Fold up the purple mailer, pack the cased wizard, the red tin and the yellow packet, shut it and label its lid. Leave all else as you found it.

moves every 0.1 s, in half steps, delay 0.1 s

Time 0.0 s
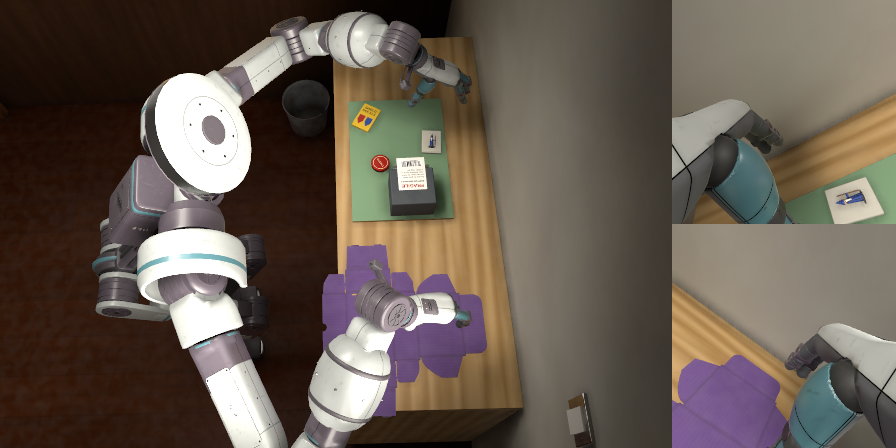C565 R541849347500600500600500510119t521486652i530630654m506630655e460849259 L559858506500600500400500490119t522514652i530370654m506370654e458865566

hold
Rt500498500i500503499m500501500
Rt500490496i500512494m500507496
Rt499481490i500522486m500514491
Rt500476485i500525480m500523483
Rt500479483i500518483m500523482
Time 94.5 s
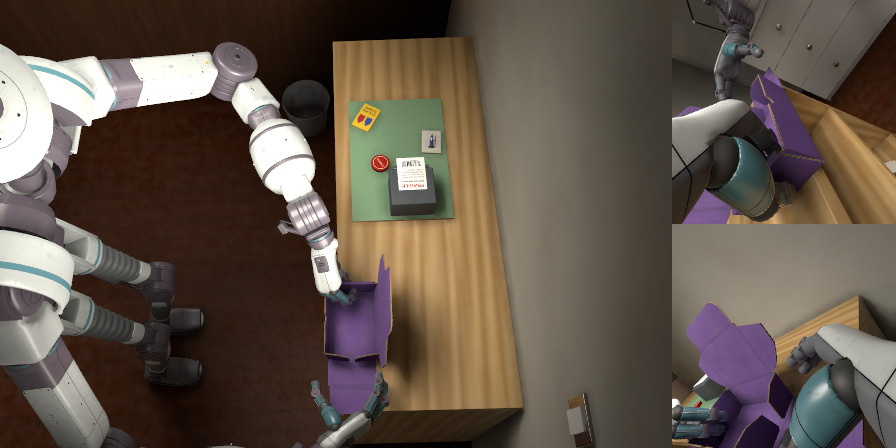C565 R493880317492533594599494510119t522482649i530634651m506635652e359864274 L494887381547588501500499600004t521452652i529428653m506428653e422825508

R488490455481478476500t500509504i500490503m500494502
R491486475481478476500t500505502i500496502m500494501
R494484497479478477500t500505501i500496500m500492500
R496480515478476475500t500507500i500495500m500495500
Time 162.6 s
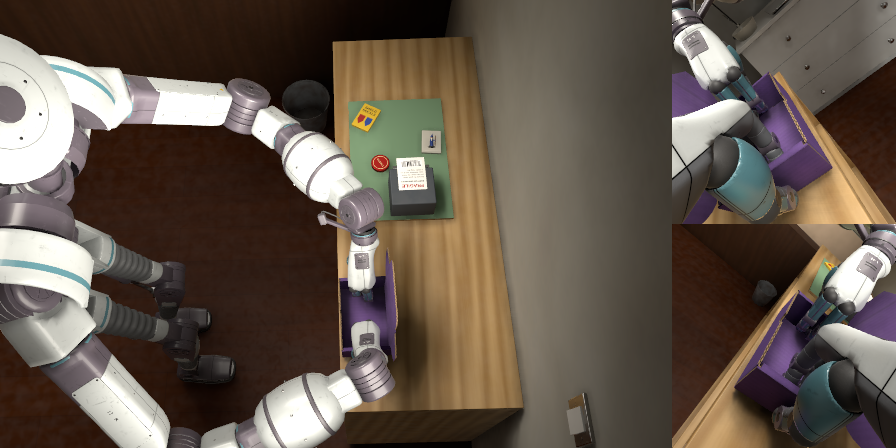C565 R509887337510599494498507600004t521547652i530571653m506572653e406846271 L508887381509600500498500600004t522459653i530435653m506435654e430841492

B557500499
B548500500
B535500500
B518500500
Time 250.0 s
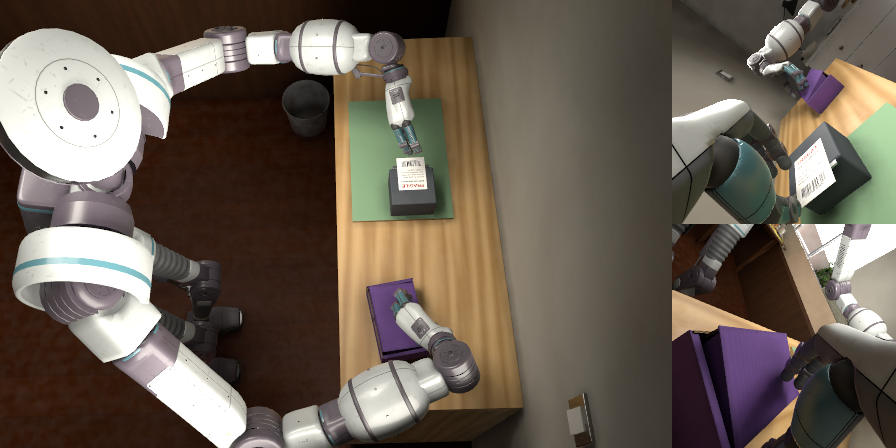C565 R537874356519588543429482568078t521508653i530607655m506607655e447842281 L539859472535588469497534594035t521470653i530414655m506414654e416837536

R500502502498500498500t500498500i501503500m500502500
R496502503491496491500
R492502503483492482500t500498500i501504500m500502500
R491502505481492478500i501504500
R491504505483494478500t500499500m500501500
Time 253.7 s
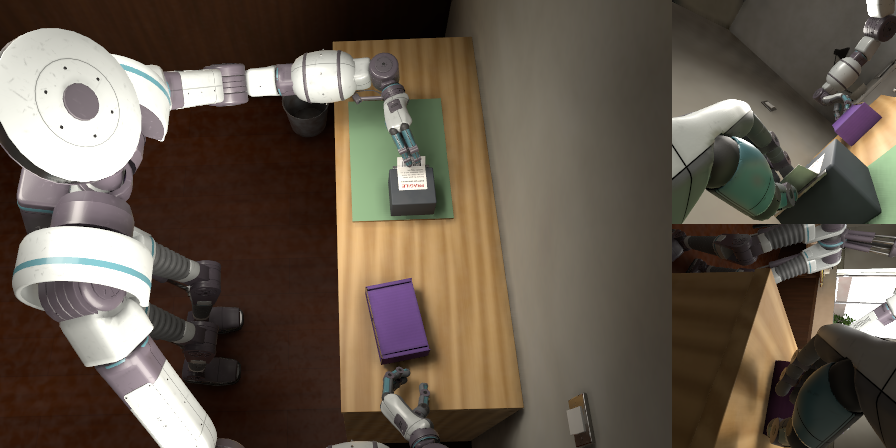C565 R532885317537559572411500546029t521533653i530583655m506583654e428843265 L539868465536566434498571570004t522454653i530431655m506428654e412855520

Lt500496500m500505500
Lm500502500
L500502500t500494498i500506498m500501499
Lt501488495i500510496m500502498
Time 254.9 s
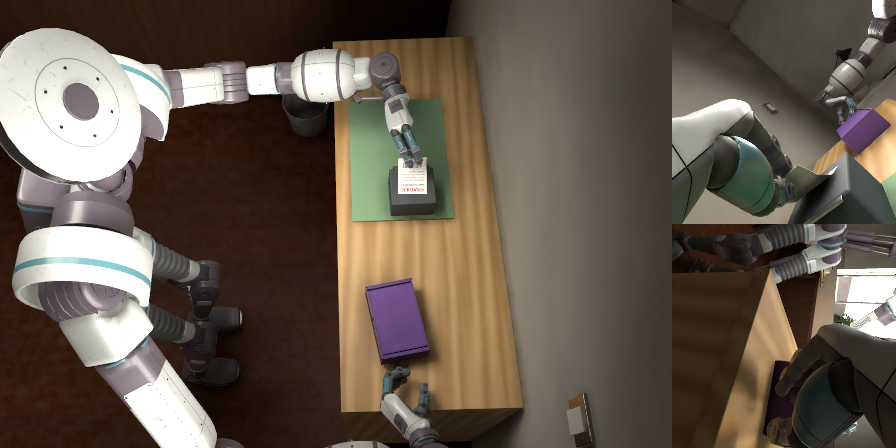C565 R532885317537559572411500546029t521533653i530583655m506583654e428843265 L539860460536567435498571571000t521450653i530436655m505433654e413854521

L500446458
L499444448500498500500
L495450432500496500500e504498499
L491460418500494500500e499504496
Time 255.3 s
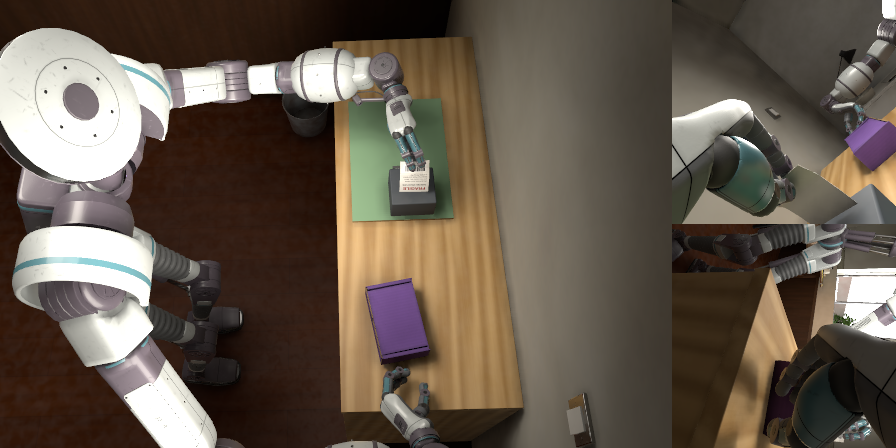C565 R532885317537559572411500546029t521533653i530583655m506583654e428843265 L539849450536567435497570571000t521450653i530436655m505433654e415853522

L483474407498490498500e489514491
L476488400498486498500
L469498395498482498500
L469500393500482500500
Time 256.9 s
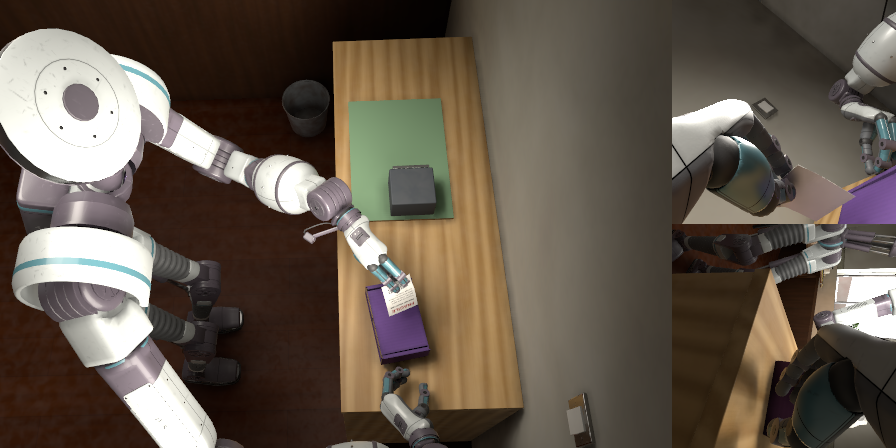C565 R532885317537559572411500546029t521533653i530583655m506583654e428843265 L523849367559566455469571564000t521450653i530436655m505433654e405880475

L514522423e544490484
L505514463e524494497
hold
hold
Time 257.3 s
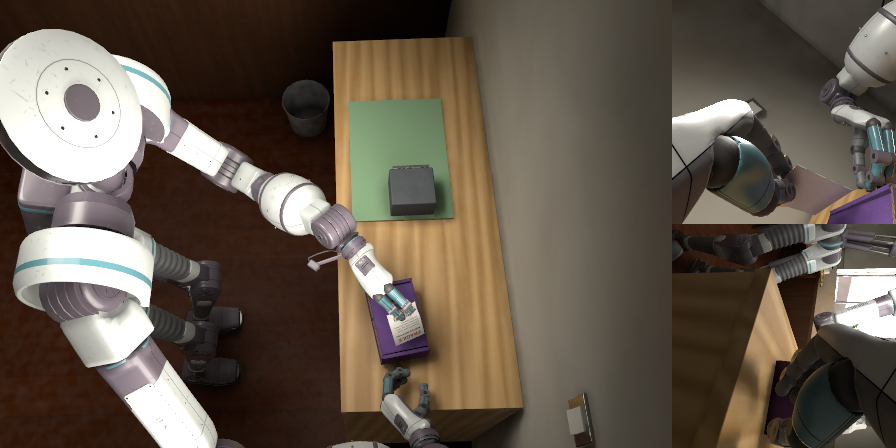C565 R532885317537559572411500546029t521533653i530583655m506583654e428843265 L526852354560567455469571564000t521450653i530436655m505433654e412880468

hold
hold
hold
hold
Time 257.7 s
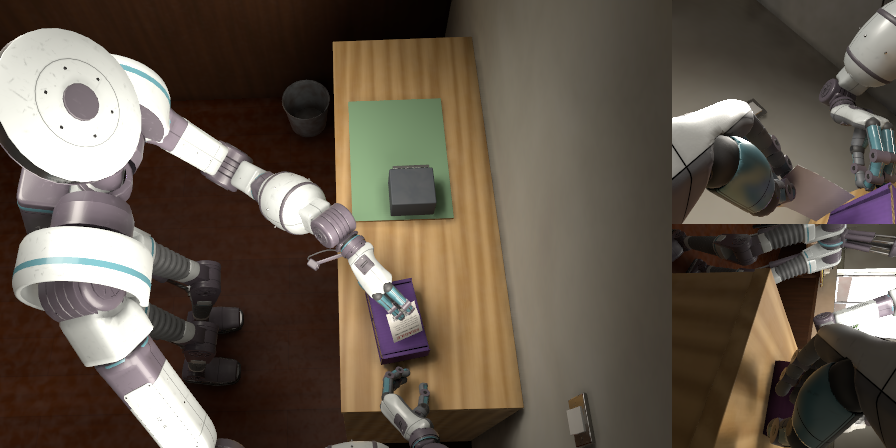C565 R532885317537559572411500546029t521533653i530583655m506583654e428843265 L525852354559566455469571564000t521450653i530436655m505433654e412880469

L500500502
hold
hold
hold
R499504508 L500506500500514500500t503484494i499511496m501506497
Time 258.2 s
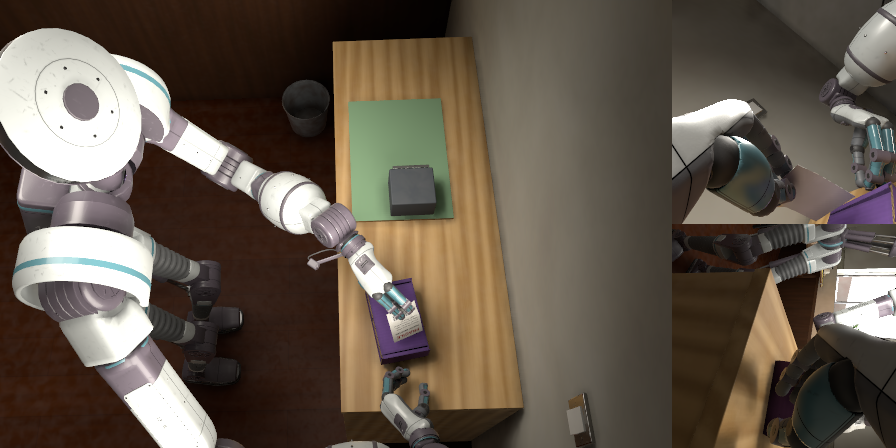C565 R532885317537559572411500546029t521533653i530583655m506583654e428843265 L525852355559566455469571564000t521450653i530436655m505433654e412880469

R498506516 L501512504500526500500
R499508520 L506522511500528500500
R499508522 L504532512498522502500
R497508521500498500500 L500538512498514502500
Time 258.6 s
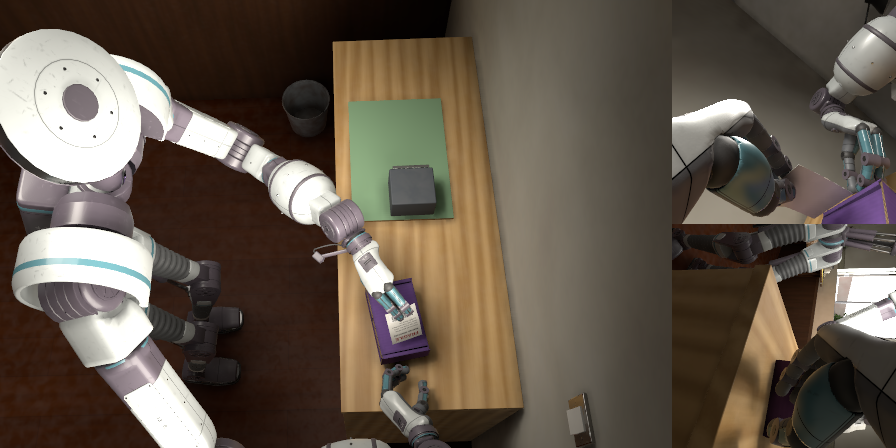C565 R532886320538559572411500546029t521533653i530583655m506583654e428844266 L525854355554566448478571567000t521450653i529436655m506433654e422872483

R496506517 L498538514500506500500
R497504510 L495538521
L495534523
L496532527t503482494
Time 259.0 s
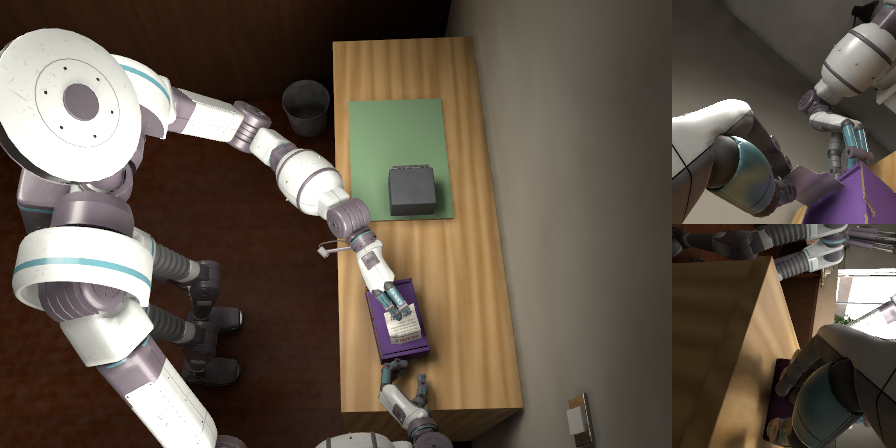C565 R532887323537559572411500546029t521533653i530583655m506583654e428845267 L525862357550566445482571568000t522451653i529436655m506433654e425866493

L495532525
L495536523
L498532518502502502500t502487496i500509497m500504499
L501520508511506509500t501496499i500503499m500501500
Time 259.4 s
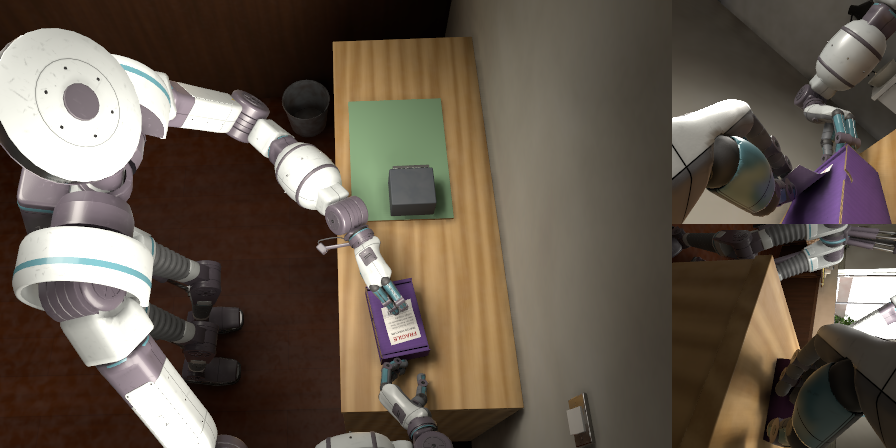C565 R532887323537559572411500546029t521533653i530583655m506583654e428845267 L524869363550566445482571568000t522451653i529436655m506434654e424863500

L507504495522510513500t500501500i499500500m500500499
L508494487529512518500i500499500m500499500e547486473
L508494487531512518500t500499500i500501500m500501500e557478474
L508494487529512518500i500501499m500500501
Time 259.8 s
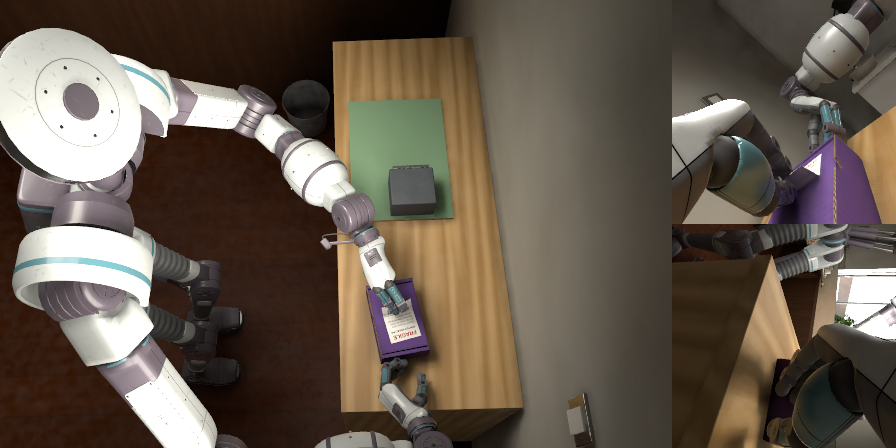C565 R532887323537559572411500546029t521533653i530583655m506583654e428845267 L524872363542576451481560578000t522453653i529435655m506433654e431860500

L511496488531512518500t500500499i500499499m500499499
L511496488531512520500t500504499i500495499m500494499
L508496487529510520500t500501499i500497499m500498499
L508498485529506520500t500504500i500496500m500497501
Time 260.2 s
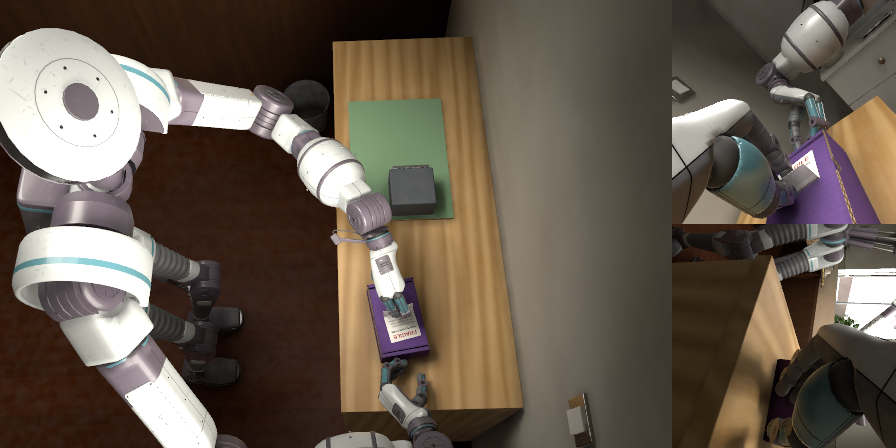C565 R532887323537559572411500546029t521533653i530583655m506583654e428845267 L525871361528590465482540590001t522454653i529433654m506431653e444853495

L506500483529504522500t500505500i500495500m500497501
L508502483529504522500t500510500i500492500m500493500
L508504483529504522500t500508500i500496500m500497500
L506506483531502522500t500510501i500495501m500495501
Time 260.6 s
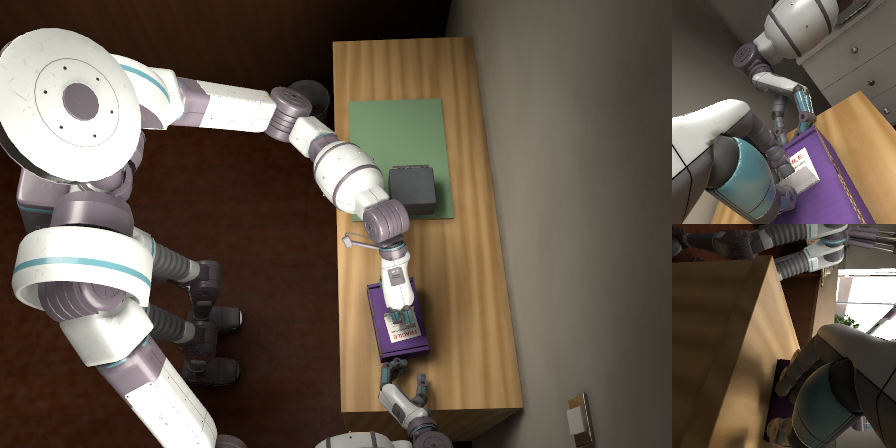C565 R531887323537559572411500546029t521533653i530583655m506583654e428845267 L526872359513598483481519596010t521457652i530427654m506426654e457845486

L506508485531502520500t500511502i500496501m500495501
L504512485532502516500t500514501i500493500m500492500
L503514490532500510500t500511502i500497500m500496500
L502514498521500503500t500512501i500495500m500495500
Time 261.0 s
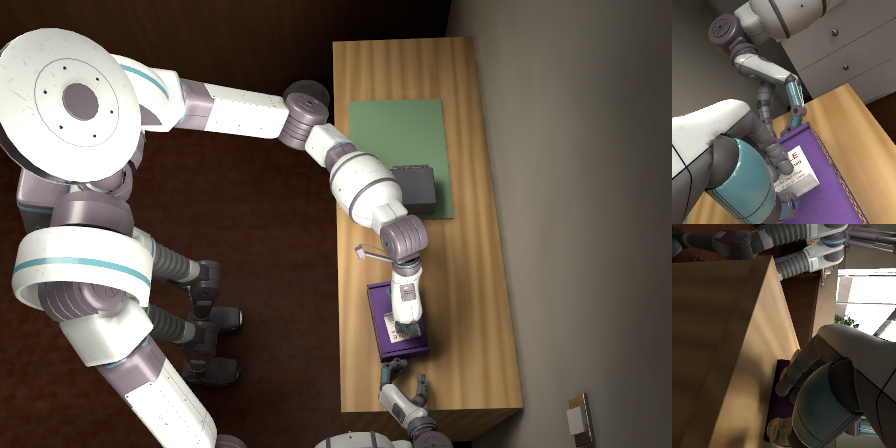C565 R531887323537559572411500546029t521533653i530583655m506583654e428845267 L527872356499600505482495598025t521466652i530421655m506419654e468837475

L501510506t500508501i500496500m500496500
L500508512498500498500t501508500i500492500m500492500
L498506514496500499500t500504500m500493501
L498506514496500499500t500506499i500490500m500490501
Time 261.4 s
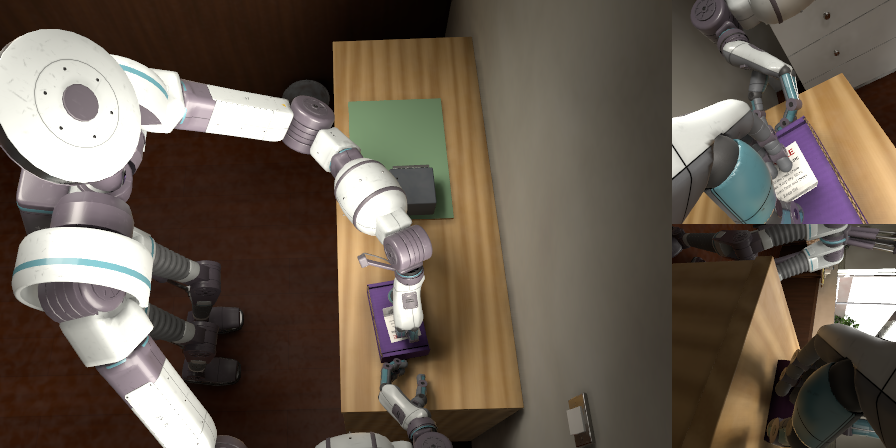C565 R531888323537559572411500546029t521533653i530583655m506583654e428845267 L527873357497599513482487597040t521477654i530417654m506415654e471834472

L500506512t500508499i500487500m500487501
L501508508498500500500t500510499i500484500m500485501
Li500482500m500482501
Lt500505500i500481499m500479500
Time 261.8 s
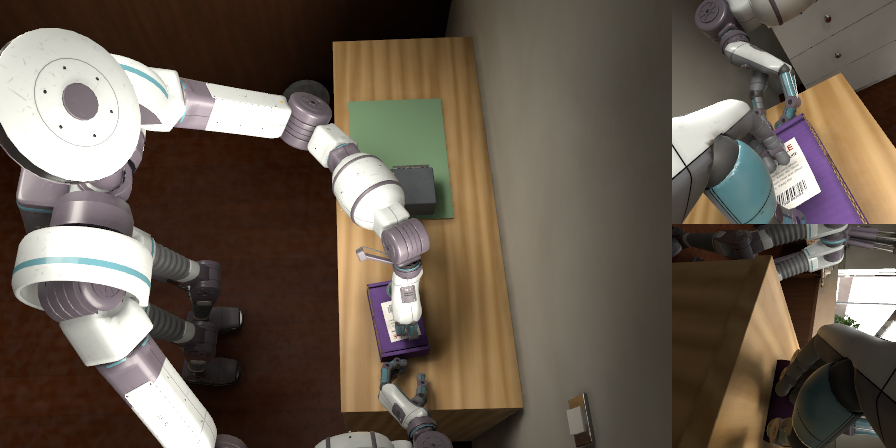C565 R531887324537559572411500546029t521533653i530583655m506583654e428845267 L526873359498599511482489598061t522486653i530405654m506405653e469835475

Lt500502501i500483499m500480500
L500510498t500500501m500483500
Li500496500
Li500507501m500490501
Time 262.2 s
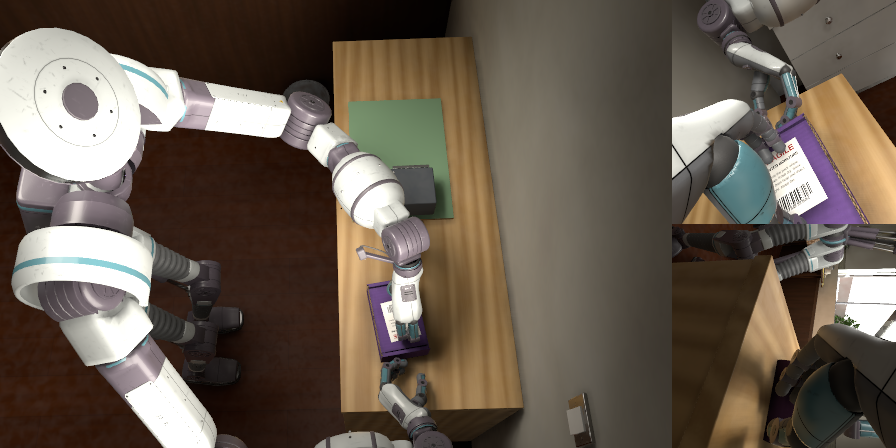C565 R531887324537559572411500546029t521533653i530583655m506583654e428845267 L526873359498599510481490598083t522491653i530384653m506390653e469835475

Li500510501m500492502
Li500511501m500494503
R504500497 Li500508501m500495503
L500512498502500502500i500503501m500496503
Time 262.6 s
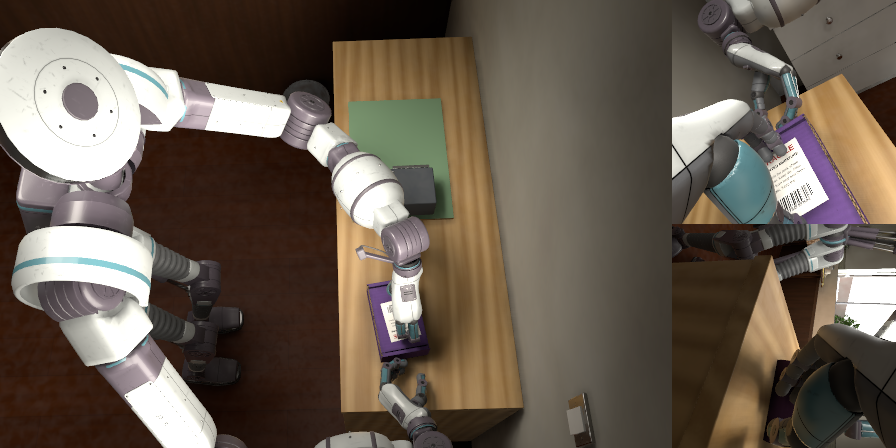C565 R531887324537559572411500546029t521533653i530583655m506583654e428845267 L526873359499600510481490598079t522490653i530392654m506388653e469835475

Li500499500m500497502
Li500499500m500497502
Lm500498502
Lm500498502
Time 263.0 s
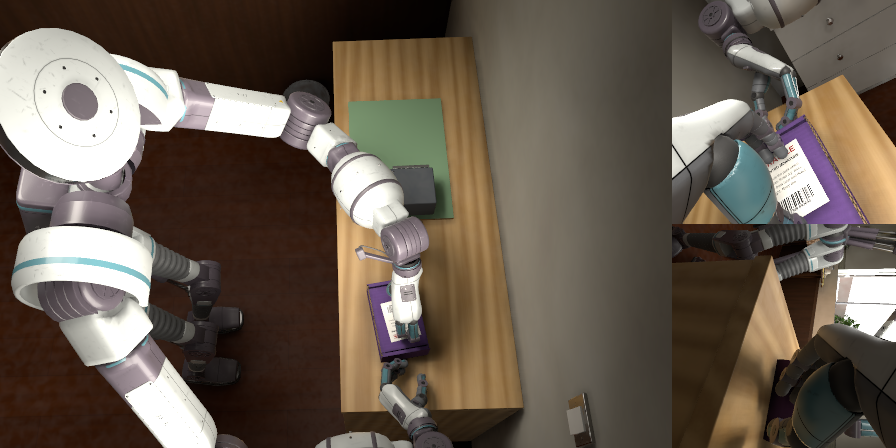C565 R532887323537559572411500546029t521533653i530583655m506583654e428845267 L526873359499600509481491598077t522490653i530395655m506390655e469835475

L498508502496500501500t500502500i500498500m500497501
L498498502486500500500
L500490502477500497500
L504482497473500496500m501500500
L502488488475500495500t500499500i500501500m500503499
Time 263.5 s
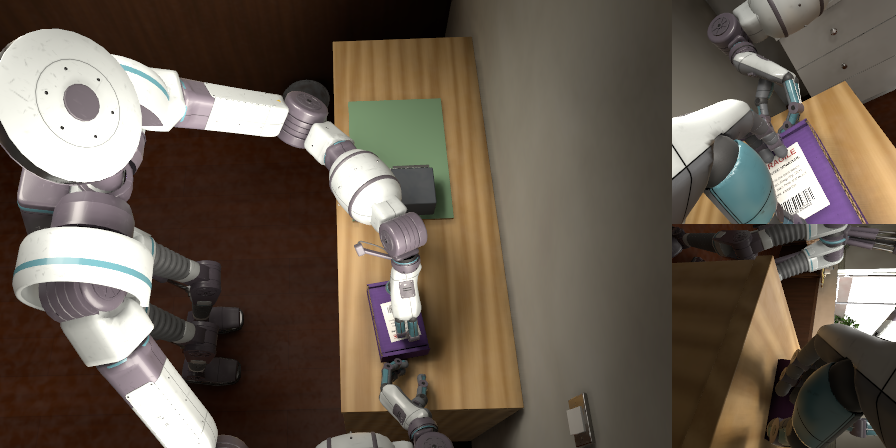C565 R532888323537559572411500546029t521533653i530583655m506583654e428845267 L526872359500600500481500598081t521491653i530393655m506387656e466838479

L503494477479500497500m500504499
L503508477484500498500t500497500i500503500m500504499
L503520490484500498500m500505500
L501524492483500496500t500496500i500504500m500505500
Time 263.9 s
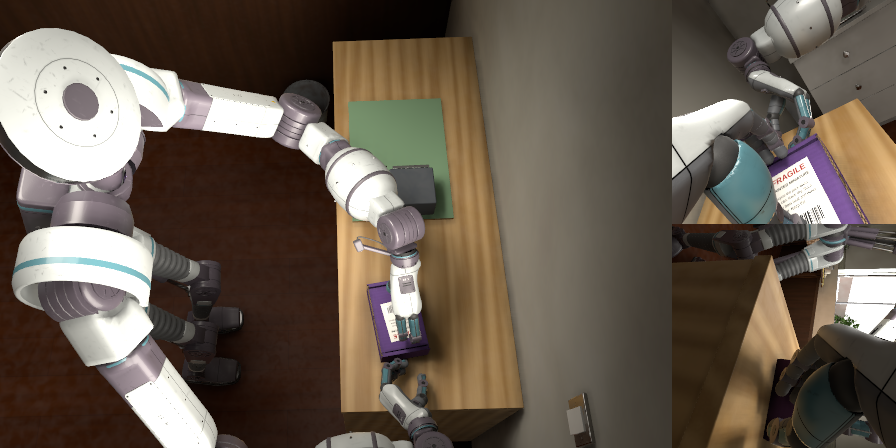C565 R532887323537559572411500546029t521533653i530583655m506583654e428845267 L527870355503599485481515597077t521490653i530394655m506391655e462843480

L502514486481500495500m500505500
L504512473479500497500t499496500i500504500m500505500
L507514465477500497500i500504500m500505500
L510518456477500495500i500505500m500505500
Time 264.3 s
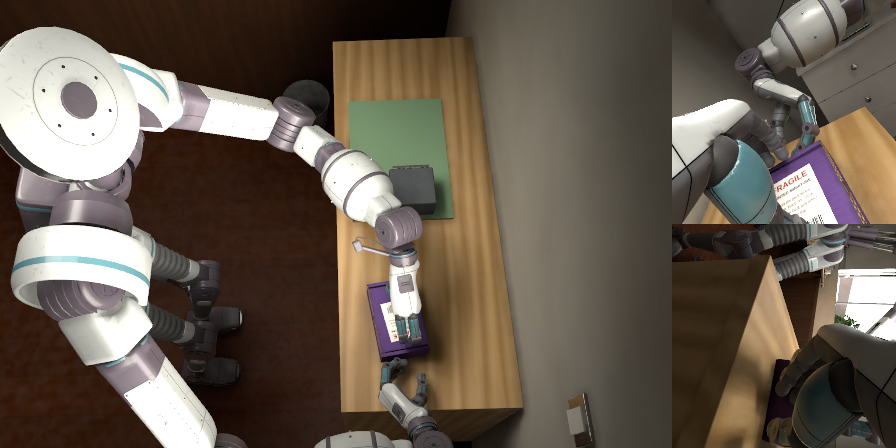C565 R531887324537559572411500545029t521533653i530583655m506583654e428845267 L528871352505597475482526595073t522491653i530398655m506397655e458847480

L508520454481500495500t500494500m500505500
L508522454481500497500t499492500i500505500m500505500
L510524452481500497500t499494500i500503500m500504500
L509524460483500496500t499494501
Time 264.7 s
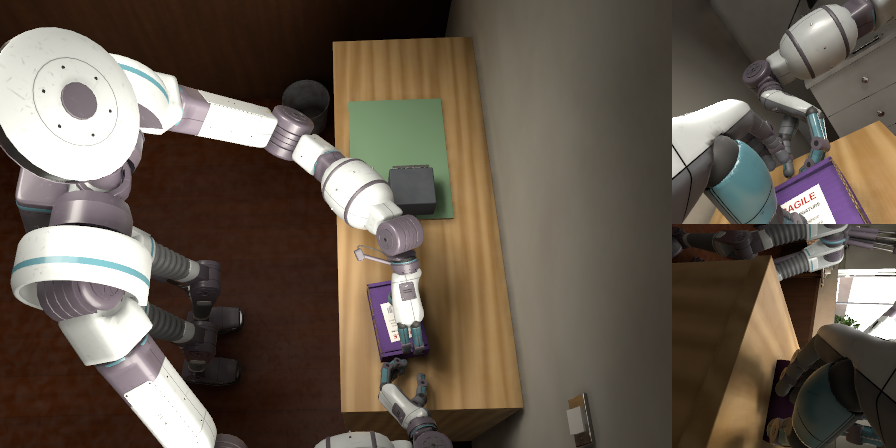C565 R531887323537559572411500546029t521533653i530583655m506583654e428845267 L529870344506594465482535592063t522487653i530404655m506403655e457850475

L505522475t499495501
L500522488
Lt499498500i500503499m500501499
Li500501500m500500499
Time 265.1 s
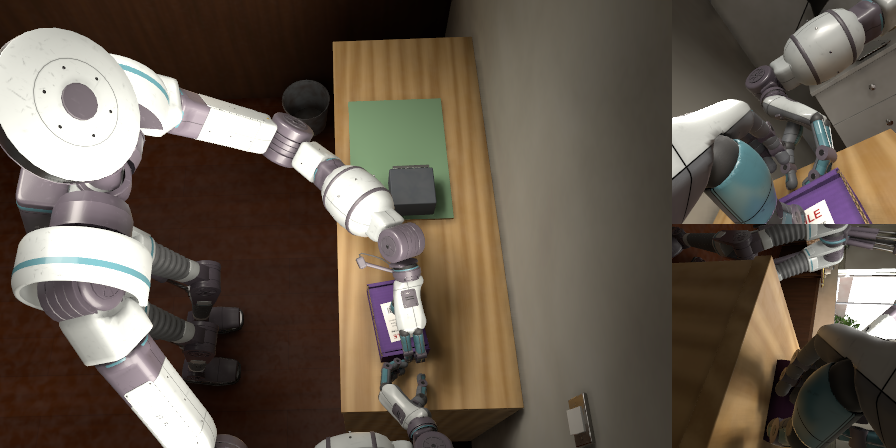C565 R531887323537559572411500546029t521533653i530583655m506583654e428845267 L530870339507592461483540590052t522478653i530405655m506406655e456852471

L499514496i500501500m500501500
L490486501
R501498494 L477456509t499504501
R498482472 L454440520498500500500
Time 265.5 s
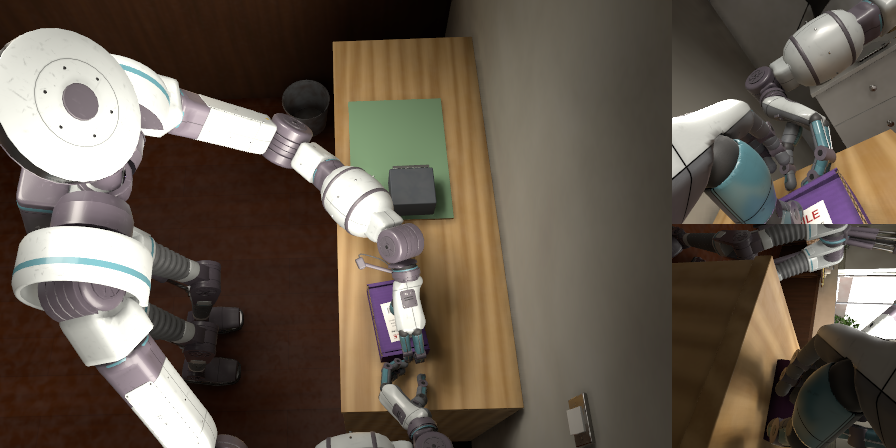C565 R532887323537559572411500546029t521533653i530583655m506583654e428845267 L530870339507591460483541590049t522476653i530407655m506406654e456853472

R491462451 L436446533500500500500t500501500e485494555
R480448442 L419464541502500500500t500499500
R468444446 L412474547
R459440453 L406480547502500502500
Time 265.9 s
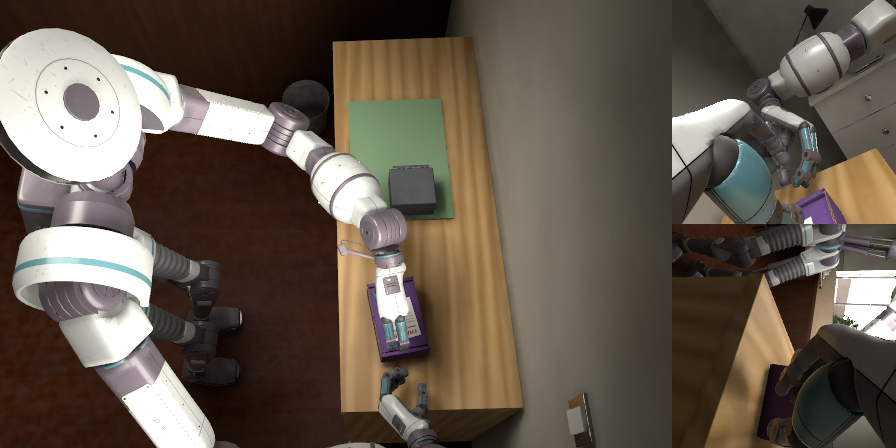C565 R530881315537559572411500546029t521533653i530583655m506583654e426842263 L518860345508591460483541589051t521478653i530407655m506407655e453852482

R456436456e457468451 L406480547503500504500
R452434458e455464450 L408478547505502503500
R454438462 L408480547
R470464476 L408480547504502501500
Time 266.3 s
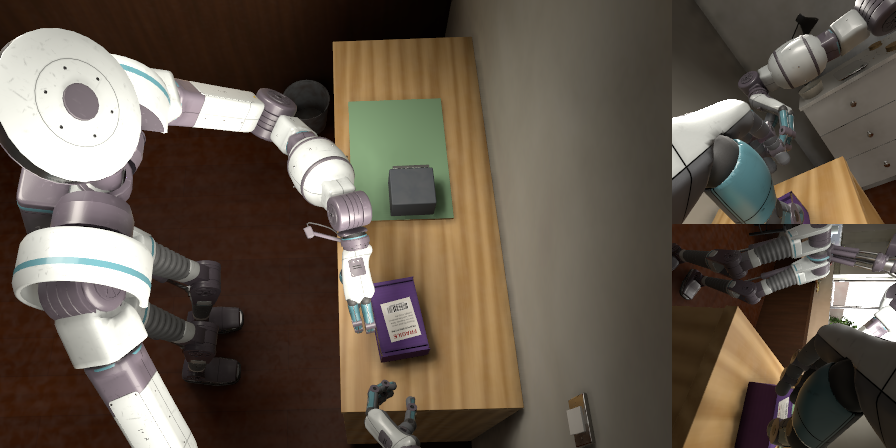C565 R522868306538559571411501546029t521533653i530583655m506583654e418835253 L499855354508592461482540590050t521477653i530407655m506407655e444853494

R489486491 L414482546
L444488530502500502500
hold
hold
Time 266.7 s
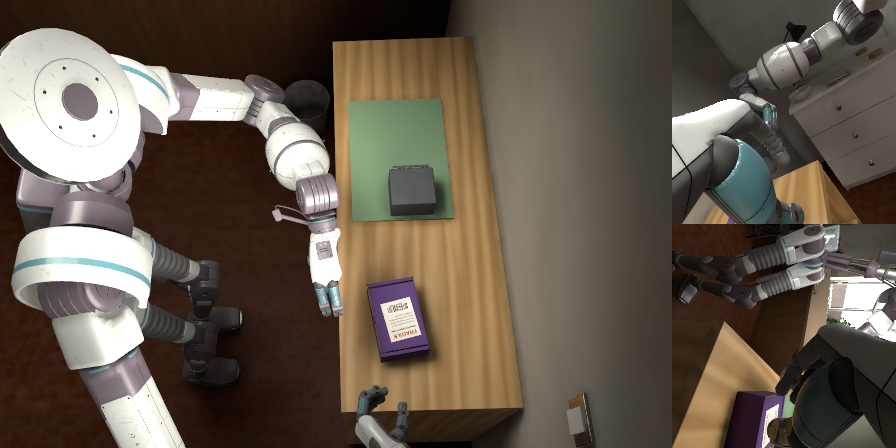C565 R518863303537559572411500546029t521533653i530583655m506583654e414833249 L483851363508592463482538591050t521477653i530407655m506407655e436853504

hold
L500502500
R500500500
hold
